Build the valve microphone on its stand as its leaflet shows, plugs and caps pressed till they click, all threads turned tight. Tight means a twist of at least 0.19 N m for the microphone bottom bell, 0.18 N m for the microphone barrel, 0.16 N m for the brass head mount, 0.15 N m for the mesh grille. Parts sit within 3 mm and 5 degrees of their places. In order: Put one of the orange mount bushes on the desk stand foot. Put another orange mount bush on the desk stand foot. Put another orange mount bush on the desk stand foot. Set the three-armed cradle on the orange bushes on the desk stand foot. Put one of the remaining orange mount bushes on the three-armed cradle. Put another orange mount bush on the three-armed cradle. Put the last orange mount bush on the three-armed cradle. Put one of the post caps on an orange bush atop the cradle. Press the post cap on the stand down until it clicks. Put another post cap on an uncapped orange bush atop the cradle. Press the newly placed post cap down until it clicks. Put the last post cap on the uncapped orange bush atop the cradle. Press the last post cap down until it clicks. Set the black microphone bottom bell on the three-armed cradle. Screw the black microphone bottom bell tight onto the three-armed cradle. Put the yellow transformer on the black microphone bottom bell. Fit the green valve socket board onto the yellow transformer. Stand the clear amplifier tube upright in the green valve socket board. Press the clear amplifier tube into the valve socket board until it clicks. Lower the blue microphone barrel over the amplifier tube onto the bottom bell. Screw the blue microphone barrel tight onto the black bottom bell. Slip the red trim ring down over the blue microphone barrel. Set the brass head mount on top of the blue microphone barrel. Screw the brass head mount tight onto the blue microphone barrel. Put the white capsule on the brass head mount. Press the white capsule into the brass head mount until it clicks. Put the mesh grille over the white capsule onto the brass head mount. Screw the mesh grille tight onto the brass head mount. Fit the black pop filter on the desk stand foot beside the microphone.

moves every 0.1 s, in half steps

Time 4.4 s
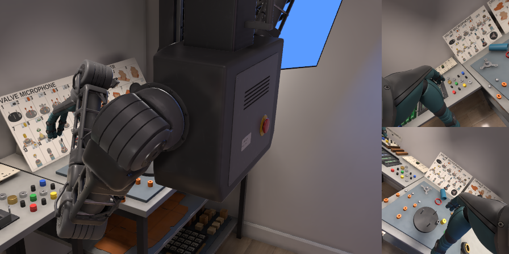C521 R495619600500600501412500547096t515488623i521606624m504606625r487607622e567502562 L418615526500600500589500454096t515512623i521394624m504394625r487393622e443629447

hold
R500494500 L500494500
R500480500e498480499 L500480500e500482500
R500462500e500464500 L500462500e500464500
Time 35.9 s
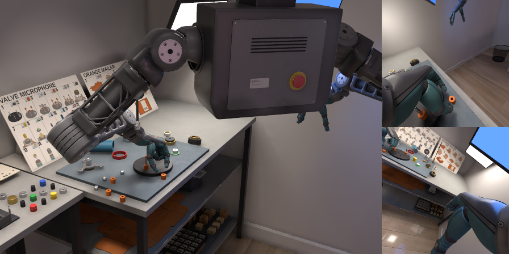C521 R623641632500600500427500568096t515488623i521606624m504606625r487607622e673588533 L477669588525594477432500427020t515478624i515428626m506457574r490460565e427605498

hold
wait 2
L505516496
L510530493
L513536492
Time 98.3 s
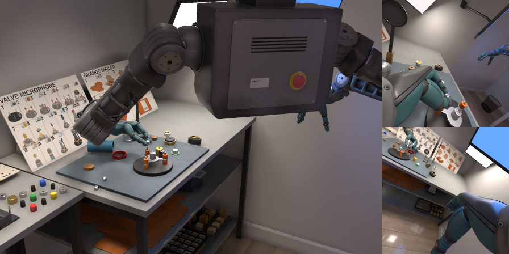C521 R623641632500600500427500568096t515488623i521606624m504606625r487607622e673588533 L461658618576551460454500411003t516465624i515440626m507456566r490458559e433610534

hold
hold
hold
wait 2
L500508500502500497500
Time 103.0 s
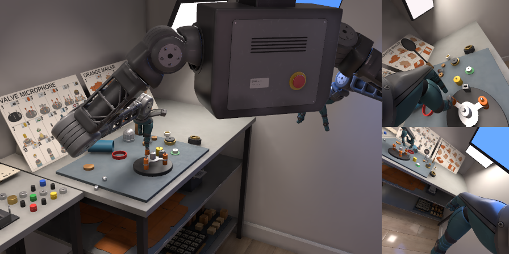C521 R623641632500600500427500568096t515488623i521606624m504606625r487607622e673588533 L462658618500600501502501400011t515471624i515435626m506457574r490459566e426607509

L500500500
hold
Lt500495500i500507500
hold
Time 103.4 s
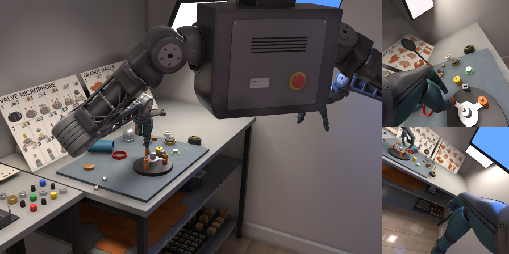C521 R623641632500600500427500568096t515488623i521606624m504606625r487607622e673588533 L462658617501600501502501400007t515469624i515438626m506457574r490459566e426607509

Li501507499
L498502499t500496500i501505499
Lt499496500i500503500
L498502499t499500500i499500500
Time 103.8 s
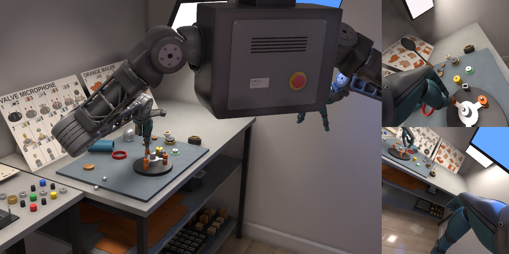C521 R623641632500600500427500568096t515488623i521606624m504606625r487607622e673588533 L462659617501600501502501400000t515464624i516444626m506457574r490459566e426606509

L497502500t501488496i502512496m500500499r500500499
Lt503476490i505524489m500500497r500500497
L498506499t503476489i505524488
L500530490t502484493i503517492m500500497r500500497
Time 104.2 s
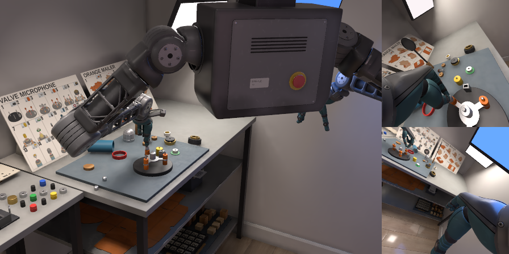C521 R623641632500600500427500568096t515488623i521606624m504606625r487607622e673588533 L461659618501600501502501400000t515458622i517449624m506457571r490459563e426606509

L501550481497502500500t502489496i503513495m500500497r500500497
L501554478t500499500i500502499m500500503r500500503
Lt499499500m500500502r500500502
Lm500500501r500500501
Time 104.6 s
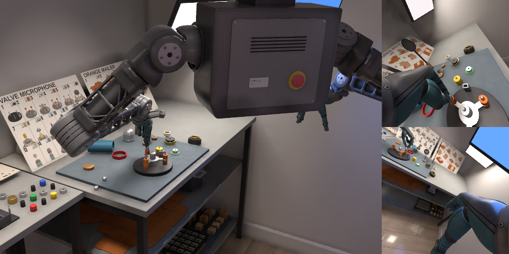C521 R622642632500600501427500568096t515488623i521606624m504606625r487607622e673588533 L462659617501600503500503400000t515457621i517447624m506457572r490459564e426606507

Lm500500498
L499548484494498501500
L499526492t501503502i500501500m499500500
L500504497t501509503i499494501m500500502r500500502
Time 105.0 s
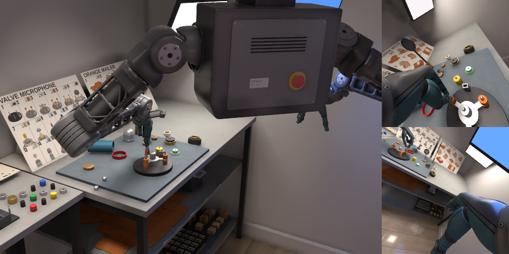C521 R623642632500600501427500568096t515488623i521606624m504606625r487607622e673588533 L462659617501600501501501400000t515457622i516446625m506457571r490460563e426606508

L500502500t501514503i499490501r500500503
L499506502t500513502i498489501m500500502
L499512502i499491500m500500502
L502516501t500502500i500497500
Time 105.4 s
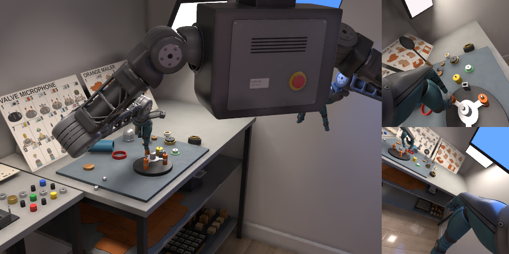C521 R623641632500600500427500568096t515488623i521606624m504606625r487607622e673588533 L461661617501600500501500400011t515471624i515435625m506456574r490460566e426607509

L503512500
Li500501500
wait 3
L500502500t500495500i500504500
hold
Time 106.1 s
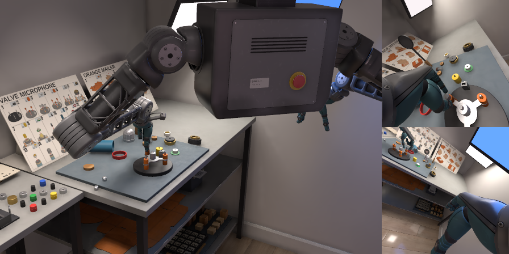C521 R623641632500600500427500568096t515488623i521606624m504606625r487607622e673588533 L462662617501600500501500400009t515470624i515436625m506457574r490460566e427607509

Lt500495500i500505500
Lt500496500i501505500
Lt500501500i501505500
Lt500496499i500504499
Lt501490497i501509497m500500497r500500498
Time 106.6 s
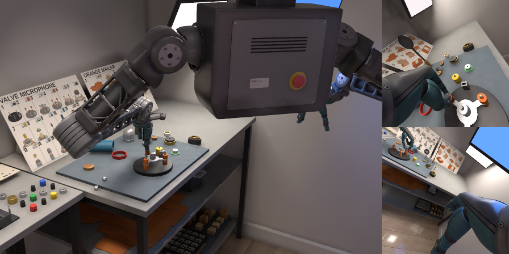C521 R623641632500600500427500568096t515488623i521606624m504606625r487607622e673588533 L462662618501600500501500400004t515467625i516441626m506456574r490460566e427607509

Lt501484494i502514494r500500497
L500500500t502484494m500500497r500500497
L500496500t502484495i503515495m500500497r500500497
L500494500m500500497r500500497
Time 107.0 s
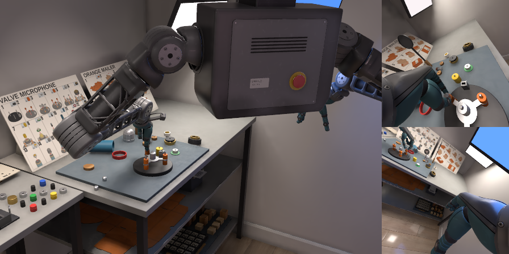C521 R623641632500600500427500568096t515488623i521606624m504606625r487607622e673588533 L462662617501600500501500400002t515465624i516441626m507456570r490459562e427607509

Li503516494m500500497r500500497
L500494503m500500497r500500497
hold
L502496501m500500497r500499497
Lt501488496i501512496r500499499
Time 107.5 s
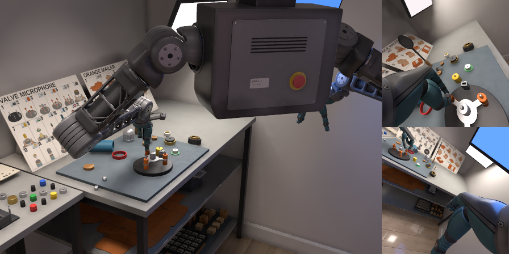C521 R623641632500600500427500568096t515488623i521606624m504606625r487607622e673588533 L462662617500600500501500400002t515465624i517441626m507456566r490459557e427607509

Lt500496499i500504499m500500501r500500501
Lt500501500i500499500
Lt500503500i500497500
Lt500505500i500495500
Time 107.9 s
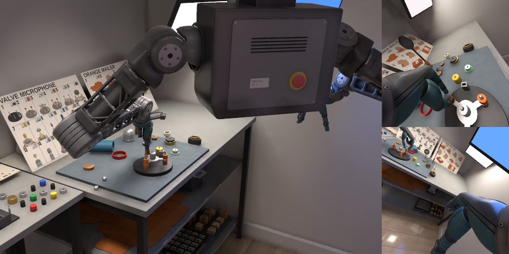C521 R623641632500600500427500568096t515488623i521606624m504606625r487607622e673588533 L462661618501600500501500400006t515468625i516438626m507456567r490459559e427607509

Lt500510500i499490500m500500502r500501503
Li499493500r500501505
Lt500505500m500500502r500500505
Lm500500502r500500504
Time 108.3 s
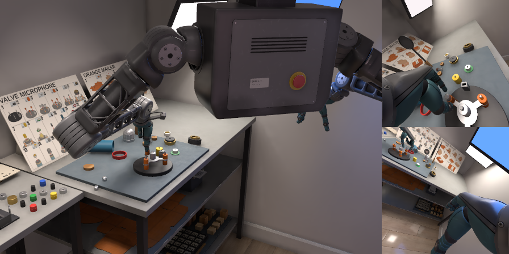C521 R623641632500600500427500568096t515488623i521606624m504606625r487607622e673588533 L462661618501600500501500400019t515477625i515430626m507456569r490460564e427607509

Lm500500502
L500496500m500500502
L500478500m500500502r500500501
L495458497500498500500m500500502
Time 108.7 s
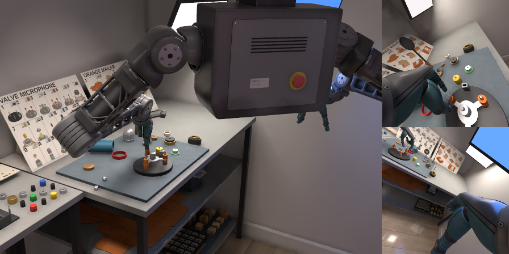C521 R623641632500600500427500568096t515488623i521606624m504606625r487607622e673588533 L462659617501600500501500400019t515477625i515430626m507456572r490460566e426607509

L478454479500494500500m500500502
L460466456500488500500m500500502
L445496436500486500500
L437522430500486500500
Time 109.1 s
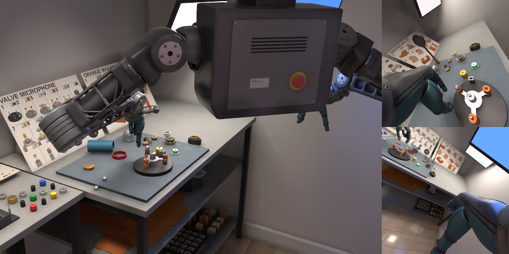C521 R623641632500600500427500568096t515488623i521606624m504606625r487607622e673588533 L453654608501600500509500400019t515477625i515430626m507457574r490460566e421600501

L434536428498486499500
L434536428498484499500
L435536426499484502500
L435538426499486502500
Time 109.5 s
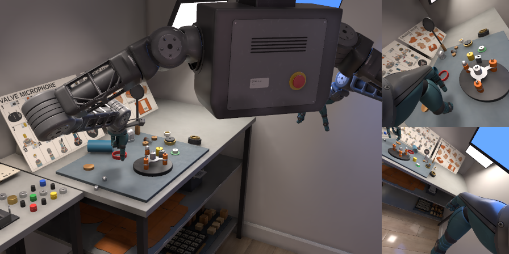C521 R623641632500600500427500568096t515488623i521606624m504606625r487607622e673588533 L440662593501600500520500402019t515477625i515430626m507457574r490460566e416587488

L435536429500486500500
L439534434500486500500
L454526447500490500500
L470520463499494502500
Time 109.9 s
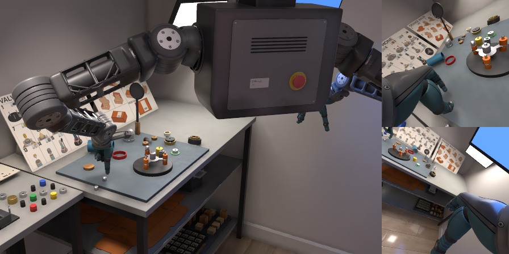C521 R623642632500600500427500568096t515488623i521606624m504606625r487607622e673588533 L429668581501600500528500404019t515477625i515430626m507457574r490460566e414576481

L483510483499496502500
hold
hold
hold
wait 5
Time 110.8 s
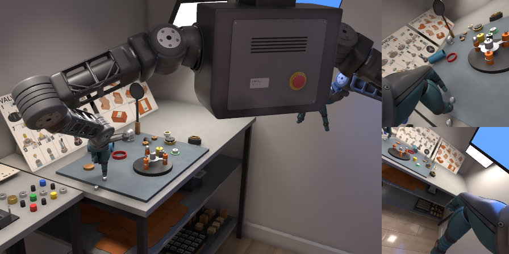C521 R623641632500600500427500568096t515488623i521606624m504606625r487607622e673588533 L427669580500600500529500404019t515477625i515430626m507457574r490460566e415576479

L500514500
L502530501502500501500
L503536500
L503532500
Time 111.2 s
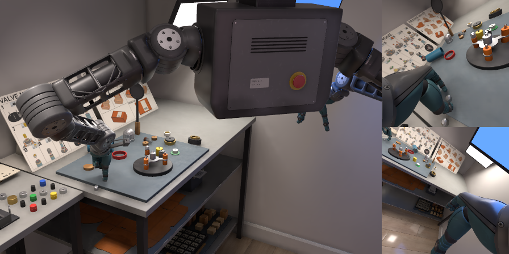C521 R623641632500600500427500568096t515488623i521606624m504606625r487607622e673588533 L428674580500600500529500404019t515477625i515430626m507457574r490460566e417580479

L500520500
hold
L500500500
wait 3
Lt500494500i500507500
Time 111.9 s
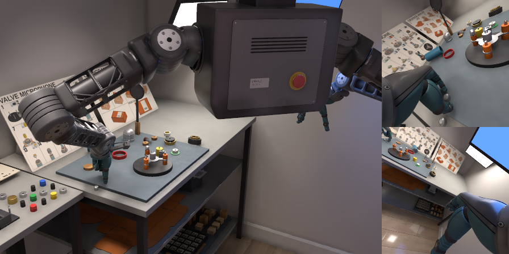C521 R623641632500600500427500568096t515488623i521606624m504606625r487607622e673588533 L428676580500600500529500404018t515477625i515430626m507457574r490460566e418583479

hold
Lt500494500i500507500
Lt500495500i500507500
Lt500495500i501507500
